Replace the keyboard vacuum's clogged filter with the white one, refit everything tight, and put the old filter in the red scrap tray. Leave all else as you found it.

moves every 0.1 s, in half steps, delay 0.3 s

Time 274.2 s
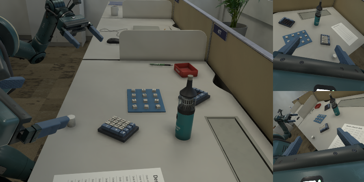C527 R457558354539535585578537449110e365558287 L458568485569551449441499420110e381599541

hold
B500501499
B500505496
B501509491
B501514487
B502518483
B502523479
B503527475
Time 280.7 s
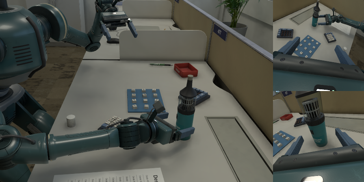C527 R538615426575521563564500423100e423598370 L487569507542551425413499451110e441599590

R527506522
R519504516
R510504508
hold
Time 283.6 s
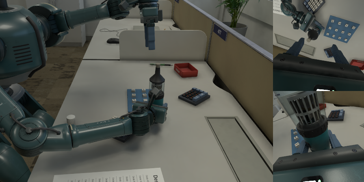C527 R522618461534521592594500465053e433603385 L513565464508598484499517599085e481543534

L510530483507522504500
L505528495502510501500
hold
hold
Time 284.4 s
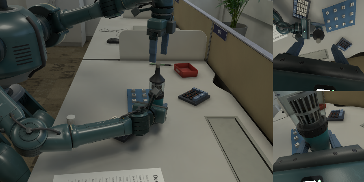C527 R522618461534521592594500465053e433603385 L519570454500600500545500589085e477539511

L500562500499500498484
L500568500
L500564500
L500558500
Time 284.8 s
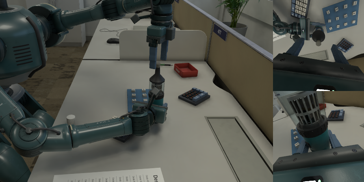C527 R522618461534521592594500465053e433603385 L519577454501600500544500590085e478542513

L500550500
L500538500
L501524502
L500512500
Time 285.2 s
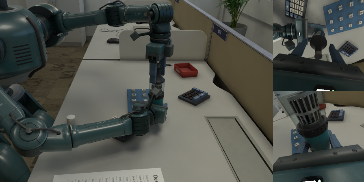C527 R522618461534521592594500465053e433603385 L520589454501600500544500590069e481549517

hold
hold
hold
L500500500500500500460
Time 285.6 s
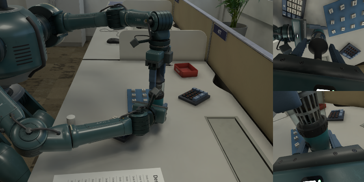C527 R522618461534521592594500465053e433603385 L520595454501600500544500590069e481552518

L502500499500500500460
L502500499500500500460
L500500500500500500460
L500500500500500500490
L500500500500500500490
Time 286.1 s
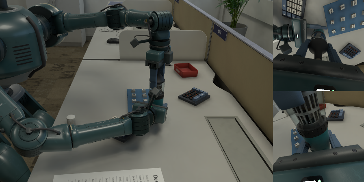C527 R522618461534521592594500465053e433603385 L520595454501600500544500590054e481552518

L500500500500486500490
L500500500500460500500
L500500500500428500500
L500500500500400500500
L500500500498386501500
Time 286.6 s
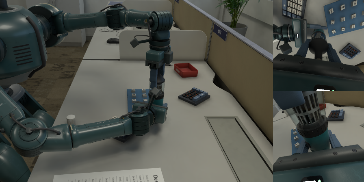C527 R522618461534521592594500465053e433603385 L520595454501600500541500591053e481552518

L500500500498382501500
L500500500498380501500
L502500499498380501500
L502500499498380501500
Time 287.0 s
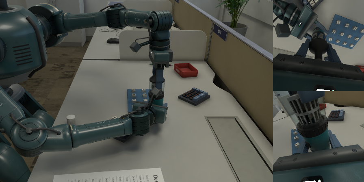C527 R522618461534521592594500465053e433603385 L520595454501600500477501597053e481551518

L500500500498380501500
L500500500498380501500
L500500500498380501500
L502500499498380501500
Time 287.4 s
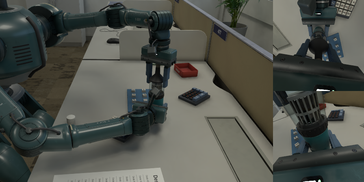C527 R522618461534521592594500465053e433603385 L520595454501600500416501554053e481551518

L502500499498382501500
L502500499499380498500
L502500499499380498500
L502500499499382498500
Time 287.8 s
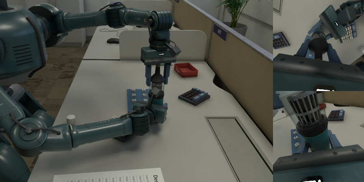C527 R522618461534521592594500465053e433603385 L520594454501600500408501460053e481550518

L502500499498380499500
L502500499498380499500
L502500499498380501500
L502500499500400500500
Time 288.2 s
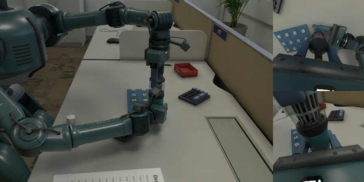C527 R522618461534521592594500465053e433603385 L519594454501600500472500404053e481549518

L502500499499432498500
L500500500499462498514
hold
hold
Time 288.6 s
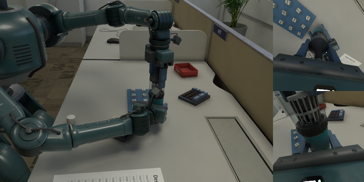C527 R522618461534521592594501465053e433603385 L520594454501600500552500415053e481549518

hold
hold
hold
L500500500500534500500
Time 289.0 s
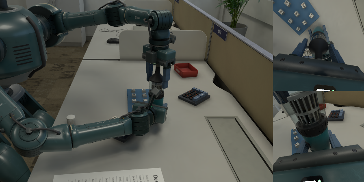C527 R522618461534521592594500465053e433603385 L520594454502600500566499425067e481548518

L500500500500570500500
L500500500500596500500
L500500500502608499500
L500500500502612499500
L502500499502614499500
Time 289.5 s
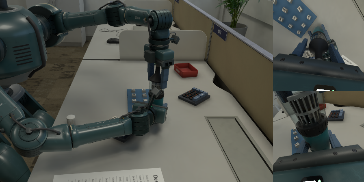C527 R522618461534521592594500465053e433603385 L520594454502600500545499411067e481549518

L502500499500614500500
L500502500500614500500
L500502500502612499500
L500500500502612499500
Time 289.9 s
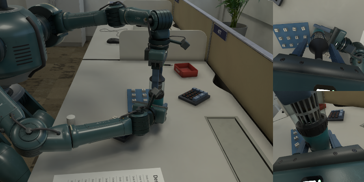C527 R522618461534521592594500465053e433603385 L520594454502600500477500403067e481549518

L500500500500614500500
L500500500500614500500
L500500500502614499500
L500500500502612499500
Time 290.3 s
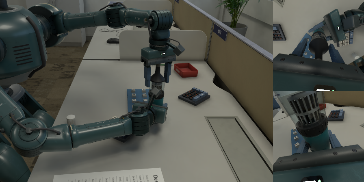C527 R522618461534521592594500465053e433603385 L520594454502600500413501451067e481550518

L500500500500614500500
L500500500500614500500
L500500500502614499500
L500500500502612499500
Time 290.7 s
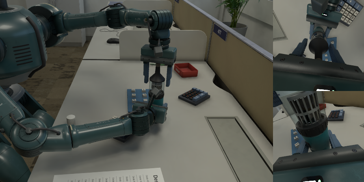C527 R522618461534521592594500465053e433603385 L520594454501600500409501542067e481551518

L502500499500612500500
L502502499500610500500
L500502500500596500500
L498500501500574500460
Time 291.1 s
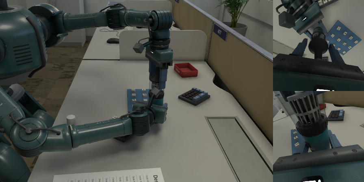C527 R522618461534521592594500465053e433603385 L520594454501600500470500595067e481552518

L500500500500542500460
L500500500502514499460
L500500500502502499460
L500500500500500500490
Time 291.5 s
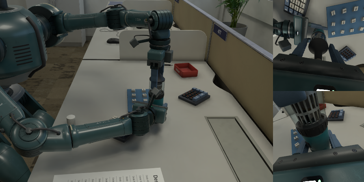C527 R522618461534521592594500465053e433603385 L520594454501600499538500593066e481552518

L501500502500500500490
L500500500500496500490
L500500500500472500500
L500500500500444500500
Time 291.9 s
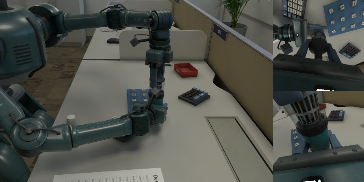C527 R522618461534521592594500465053e433603385 L520594454501600499544500590053e481552518

L500500500500416500500
L502500499500394500500
L502500499500384500500
L500500500500382500500
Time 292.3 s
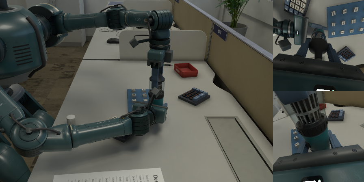C527 R522618461534521592594500465053e433603385 L520594454501600499525500597053e481552518

L501500502498380501500
L501500502498378501500e501490502
L500500500500380500500
L500500500500382500500
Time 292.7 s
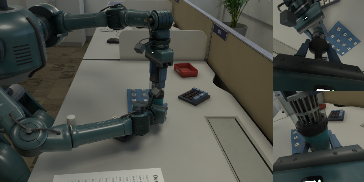C527 R522618461534521592594500465053e433603385 L520594454501600500447501585053e481552517

L500500500498382501500
L500500500498380501500
L502500499498380501500
L502500499498380501500
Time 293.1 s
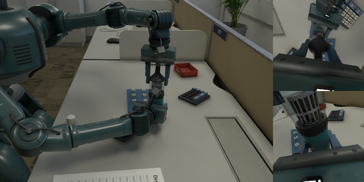C527 R522618461534521592594500465053e433603385 L520594454501600500403501524053e481550518

L502500499498382501500
L500500500500382500500
L502500499500380500500
L502500499498380501500
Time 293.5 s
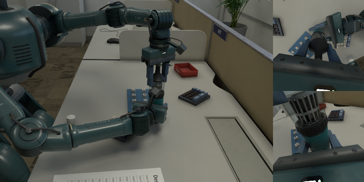C527 R522618461534521592594500465053e433603385 L520594454501600500427501432053e481549518

L502500499498380501500
L500500500499386498500
L500500500499414498500
L502500499500448500514
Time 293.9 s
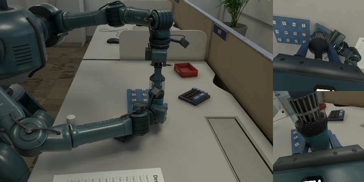C527 R522618461534521592594500465053e433603385 L520593454501600500494500400053e481549517

L502500499500476500500
hold
hold
hold
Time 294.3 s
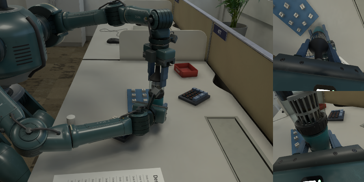C527 R522618461534521592594500465053e433603385 L519593454501600500561499420053e481548517

hold
L500500500500534500500
L500500500500572500500
L500500500500596500500
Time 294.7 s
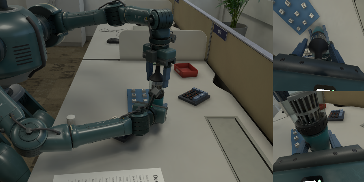C527 R522618461534521592594500465053e433603385 L520593454501600500566499425067e481548517

L500500500500606500500
L500502500500612500500
L500502500500614500500
L500500500500614500500
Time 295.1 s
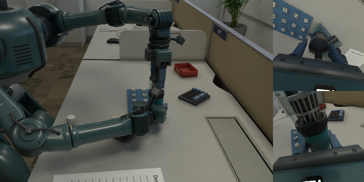C527 R522618461534521592594500465053e433603385 L520593454501600500518500402067e481548518

L500498500499614498500
L500500500499614498500
L500500500502614499500
L500500500502614499500
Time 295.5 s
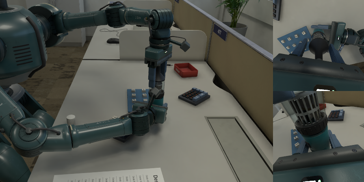C527 R522618461534521592594500465053e433603385 L520593454501600500440500420067e481550518

L500500500500614500500
L501502502500614500500
L502502499500612500500
L499500498500612500500
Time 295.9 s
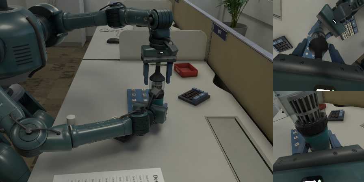C527 R522618461534521592594500465053e433603385 L519593454501600500402501481067e481550518

L499500498500614500500
L500500500501614498500
L500500500501614498500
L500500500500614500500
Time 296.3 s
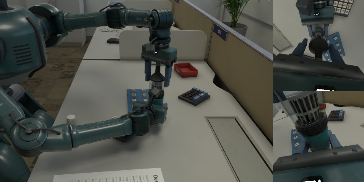C527 R522618461534521592594500465053e433603385 L520593454501600499419501559067e481551518

L502500499500610500500
L502500499500594500500
L500500500502574499460
L500500500502542499460
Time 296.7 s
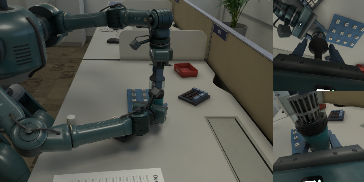C527 R522618461534521592594500465053e433603385 L520593454501600499500501600067e481551518

L500500500500516500460
L500500500500502500460
L500500500500500500490
L500500500500500500490
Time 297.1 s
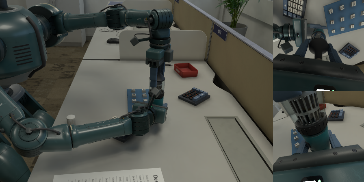C527 R522618461534521592594500465053e433603385 L520593454501600500544500590054e481552517

L500500500500494500490
L500500500500472500500
L500500500500446500500
L500500500498416501500
L500500500498394501500
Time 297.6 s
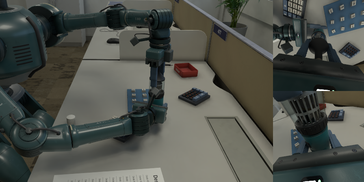C527 R522618461534521592594500465053e433603385 L520593454501600500543500590053e481552517

L500500500498382501500
L500500500498380501500
L500500500498380501500
L500500500498380501500e500490500
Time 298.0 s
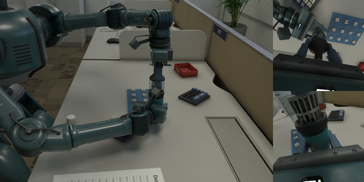C527 R522618461534521592594500465053e433603385 L520593454501600500498500600053e481551518

L502498499498380501500
L502498499498380501500
L502498499498380501500
L500498500498380501500
